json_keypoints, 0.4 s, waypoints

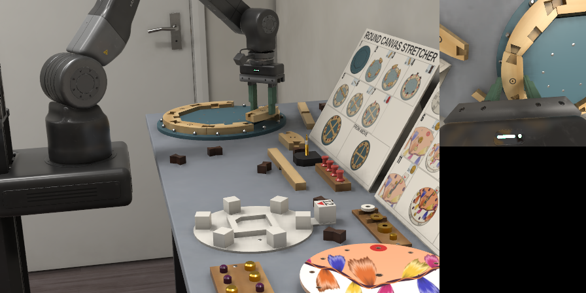R 532 182 54, 0 0 -100, -71 70 0, 45. Base. Camera 161 -1666 488, 13 95 -27, 99 -15 -5
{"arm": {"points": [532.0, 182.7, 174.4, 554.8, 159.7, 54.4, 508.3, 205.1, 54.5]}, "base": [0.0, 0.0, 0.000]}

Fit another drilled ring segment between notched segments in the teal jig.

{"arm": {"points": [533.8, 180.8, 171.2, 553.1, 161.2, 51.2, 513.6, 199.9, 51.3]}, "base": [-0.1, 0.0, 0.000]}
